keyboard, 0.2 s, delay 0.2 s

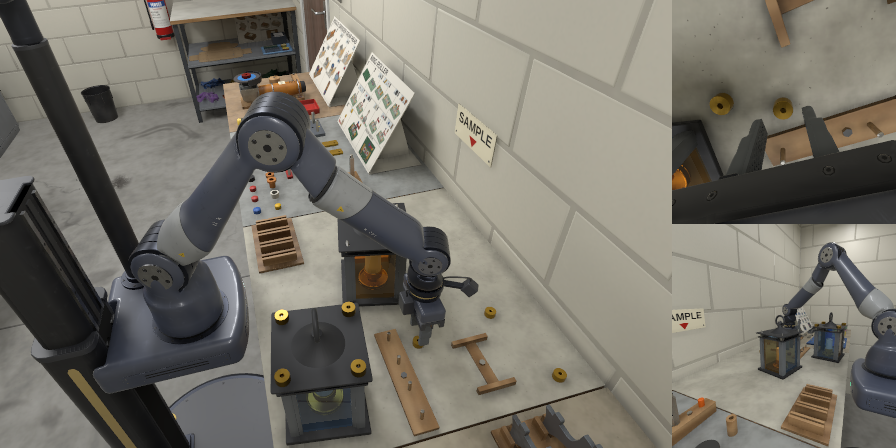R 136 751 565, 0 100 0, 19 0 -98, 41. Base. Camera 1652, -3 63 78, 100 5 0

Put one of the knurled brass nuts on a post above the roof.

-
